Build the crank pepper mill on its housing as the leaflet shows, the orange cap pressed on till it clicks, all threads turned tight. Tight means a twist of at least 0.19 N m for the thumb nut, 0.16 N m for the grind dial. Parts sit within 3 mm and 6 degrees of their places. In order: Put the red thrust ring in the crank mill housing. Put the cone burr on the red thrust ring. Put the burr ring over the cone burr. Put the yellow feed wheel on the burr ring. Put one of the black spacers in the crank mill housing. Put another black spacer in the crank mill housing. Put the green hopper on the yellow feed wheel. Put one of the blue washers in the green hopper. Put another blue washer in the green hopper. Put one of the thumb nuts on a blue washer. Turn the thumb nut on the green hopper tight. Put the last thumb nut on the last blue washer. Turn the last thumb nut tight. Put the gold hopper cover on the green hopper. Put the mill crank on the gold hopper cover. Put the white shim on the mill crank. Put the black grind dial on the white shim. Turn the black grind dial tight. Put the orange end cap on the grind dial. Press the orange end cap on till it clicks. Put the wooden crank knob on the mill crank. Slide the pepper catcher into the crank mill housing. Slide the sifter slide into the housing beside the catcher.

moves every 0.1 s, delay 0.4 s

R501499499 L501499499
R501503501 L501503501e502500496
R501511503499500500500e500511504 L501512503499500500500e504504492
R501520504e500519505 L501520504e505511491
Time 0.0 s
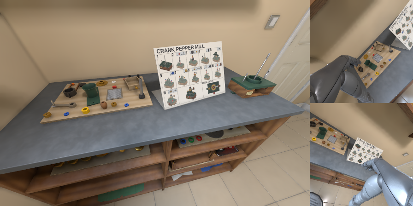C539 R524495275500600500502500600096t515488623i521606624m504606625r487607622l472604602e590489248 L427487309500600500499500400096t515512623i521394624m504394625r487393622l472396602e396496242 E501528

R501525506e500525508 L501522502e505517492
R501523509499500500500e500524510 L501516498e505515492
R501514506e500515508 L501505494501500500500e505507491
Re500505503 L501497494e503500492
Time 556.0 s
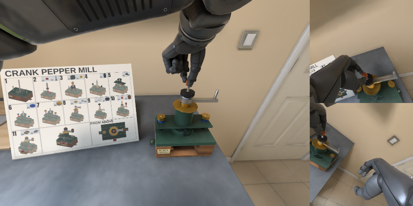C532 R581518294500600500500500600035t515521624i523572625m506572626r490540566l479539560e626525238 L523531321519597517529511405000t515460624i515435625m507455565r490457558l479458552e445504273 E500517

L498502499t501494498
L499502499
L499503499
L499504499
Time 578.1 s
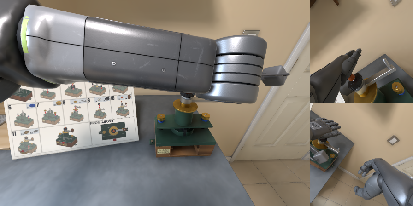C532 R581518294500600500500500600035t515521624i523572625m506572626r490540566l479539560e626525238 L526547330499589546503546411030t555396574i527356596m504347602r482355597l460378585e449507275 E500517

L499512500500500500500
L499512500
hold
hold
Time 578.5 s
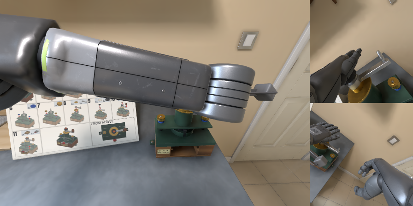C532 R581518295500600500500500600035t515521624i523572625m506572626r490540566l479539560e626525239 L526553331499588547503547412030t556396574i527356596m504347602r482355597l460378585e450508277 E500517

L499493498
L498477496500500500500
L494463494497497496500e494487489
L488457489493494492500e490486488
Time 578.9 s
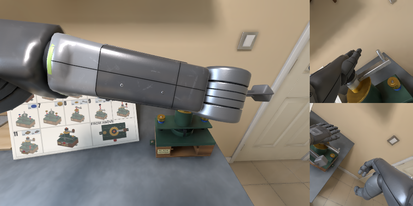C532 R581519295500600500500500600035t515521624i523572625m506572626r490540566l479539560e626525239 L526553332499589546503546411030t556396574i527356596m504347602r482355597l460378585e450509278 E500517

L484461486489493490500e487489491
L483466486487492489500e487494494
L483469488485492488500e488495495
L484472488486492489500
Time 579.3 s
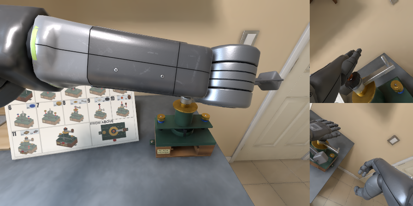C532 R581518295500600499500501600035t515521624i523572625m506572626r490540566l479539560e626525238 L526546330499590544505544410030t556396574i527356596m504347602r482355597l460378585e448506275 E500517

L485474489488493490500
L488479489490495492500
L492487493494497495500
hold
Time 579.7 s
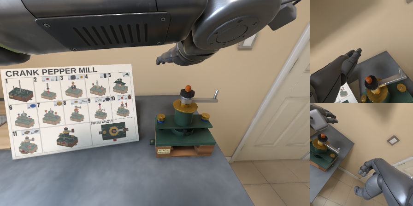C532 R581518294500600500500500600035t515521624i523572625m506572626r490540566l479539560e626525239 L520533325509595528520526406030t556396574i527356596m504347602r482355597l460378585e443503272 E500517

hold
hold
hold
Li500501501
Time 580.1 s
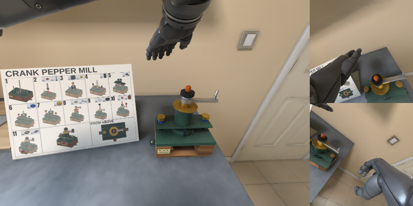C532 R581518294500600500500500600035t515521624i523572625m506572626r490540566l479539560e626525239 L516525321519597516529510405030t556396574i527356596m504347602r482355597l460378585e440502271 E500517

Lt510508505i498505506m500508507r500501502
Lt523533521i494516516m499543523r501521516l501507507
Lt514563538i491524520m500590509r504573519l506542519
Lt480586545i491531520m501596471r507599485l515576501
Lt441587530i494524513m502564453r506577454l517572472
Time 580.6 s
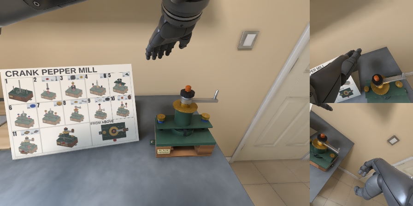C532 R581518294500600500500500600035t515521624i523572625m506572626r490540566l479539560e626525238 L516525321518597516529510405030t557397575i526358598m504348604r482355598l460378585e440502271 E500517

Lt449557513r504535453l507543461
Lt465530499r501506477l505510472
Lt488511497m501501494r501501493l504500489
L496499499t493498500i500503501r500500495l501499494
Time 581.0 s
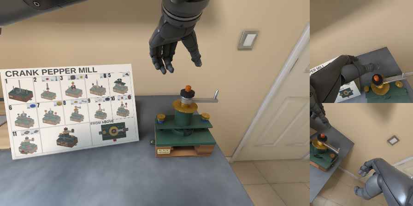C532 R581518294500600500500500600035t515521624i523572625m506572626r490540566l479539560e626525238 L516525321518597516529510405037t563468619i517385620m505447601r488444605l473437599e440502271 E500517

L485499499500497500500t497490501i500508502r500500497
L471499499500493499500t498484501i500511502m500500499
L455499499500488499500i500512501e471498493
L444498499500486499500t500490500i500512500e464499490
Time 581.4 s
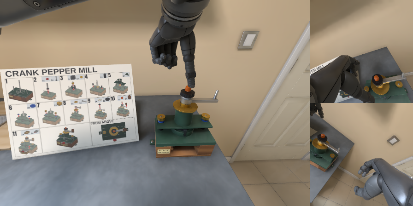C532 R581518294500600500500500600035t515521624i523572625m506572626r490540566l479539560e626525238 L516525321518597516529510405070t517510623i515395624m506456575r490460568l478461561e439502271 E500517

L439498498500485499500t500489500i500510500e461501489
L439499498500485499500t500487500i500510500e462504489
L438499499500484499500t500489500i500511500e463505488
L439499499500484499500t500498500i500510500e464506487
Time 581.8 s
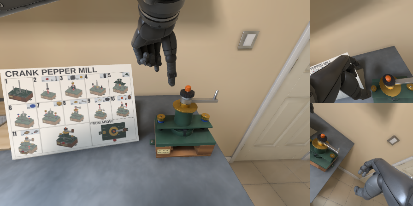C532 R581518295500600500500500600035t515521624i523572625m506572626r490540566l479539560e626525238 L500525321517597519542510410047t515494625i515410626m506456575r490460566l478461559e429502269 E500517

L438499498500484499500t500499500i500505500e465507486
L439499498500484499500i500502499e467508485
L439499498500484499500t501493499i501506499m500500498r500500498l501500499e469510485
L439499499500485499500t501500500i500501500m499500500r500499500l501500500e470511485
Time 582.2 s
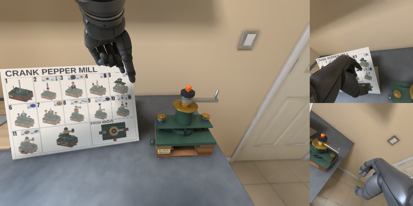C532 R581518294500600500500500600035t515521624i523572625m506572626r490540566l479539560e626525238 L479525321515596522558509419029t515482625i515421626m506456575r490460566l478461559e417503265 E500517

L438499499500485499500t500495499i500506499m500500499r500500499e471512485
L438499499500484499500t500501500i499498500m500500501r500500501e473512484
L439500498500484499500e476513485
L439501498500484499500e477514485
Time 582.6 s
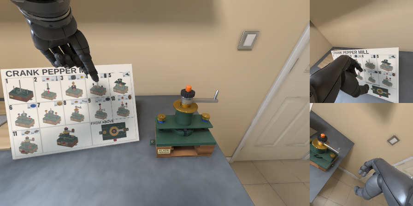C532 R581518295500600500500500600035t515521624i523572625m506572626r490540566l479539560e626525238 L453525321512596525576508435023t515479624i516428625m506456573r490460565l479461559e400508258 E500517

L439503499500484499500e477515486
L440507499500485499500t500501500e478517487
L441512499501485499500e479518487
L442517498501485499500e480520487
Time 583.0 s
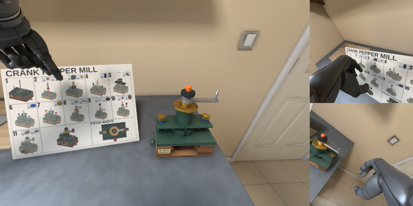C532 R581518294500600500500500600035t515521624i523572625m506572626r490540566l479539560e626525238 L431525321509596527587506451023t515480624i515426625m506456574r490460566l479461559e393511253 E500517

L444519499501485499500e481521488
L445522498501486500500e482522489
L445524499501486500500e483522489
L446525499501486500500e485521489
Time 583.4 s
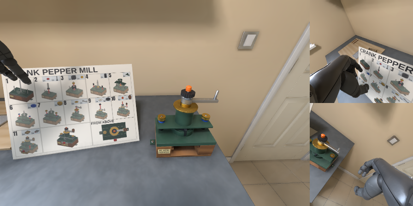C532 R581518295500600500500500600035t515521624i523572625m506572626r490540566l479539560e626525239 L405530321504596529596504472025t515481624i515426625m506456574r490460566l479461559e382520246 E500517

L446525499501485500500e488519490
L446525499501485500500
L446524499502486500500
L446524499502486500500
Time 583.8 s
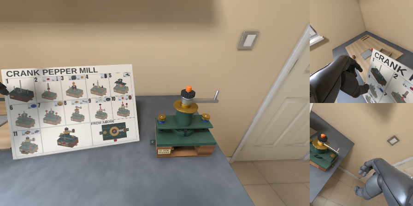C532 R581518295500600500500500600035t515521624i523572625m506572626r490540566l479539560e627525239 L383540321499595530600503491025t515481624i515426625m506456574r490460566l479461559e375529242 E500517

L445525498501486500500
L446525498501486500500e496510498
L446524499501486500500e498507500
L446524499502486500500e499506503
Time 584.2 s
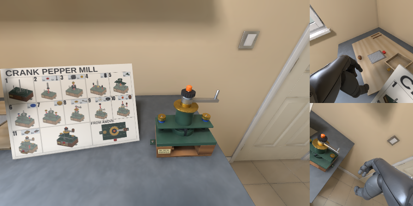C532 R581518294500600500500500600035t515521624i523572625m506572626r490540566l479539560e627525238 L361549321494595531599503511025t515481624i515426625m506456574r490460566l479461559e371536238 E500517

L447524499502486499500
L447524499502486500500
L447523500501486500500
L451523500501487500500
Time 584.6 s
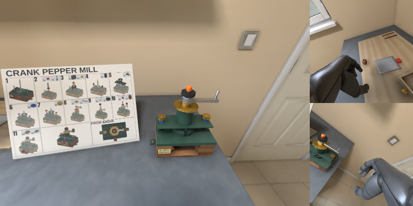C532 R581518295500600500500500600035t515521624i523572625m506572626r490540566l479539560e627525239 L339560321489595530595502530025t515481624i515426625m506456574r490460566l479461559e370540238 E500517

L463522500501490500500
L478519500501493501500
L491510500
L498503500501499500500
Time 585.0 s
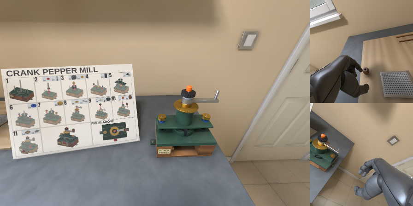C532 R581518295500600500500500600035t515521624i523572625m506572626r490540566l479539560e627525239 L320569320485594529589500546025t515481624i515426625m506456574r490460566l479461559e371542242 E500517

hold
hold
hold
hold
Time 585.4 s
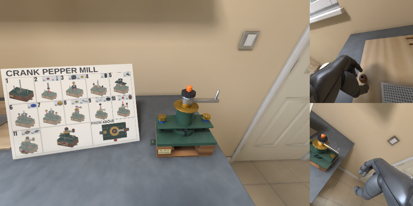C532 R581518294500600500500500600035t515521624i523572625m506572626r490540566l479539560e627525238 L311576320482594529585500553025t515481624i515426625m506456574r490460566l479461559e373544248 E500517

L502498499
L503498499
L503498499
hold
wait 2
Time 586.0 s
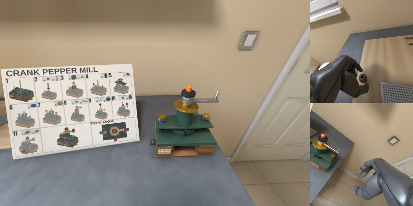C532 R581518295500600500500500600035t515521624i523572625m506572626r490540566l479539560e627525238 L311576321483594529585500553025t515481624i515426625m506456574r490460566l479461559e373544248 E500517

L497503495
L494508490e496502491
L494513490
L497514494
L499513498500500501500
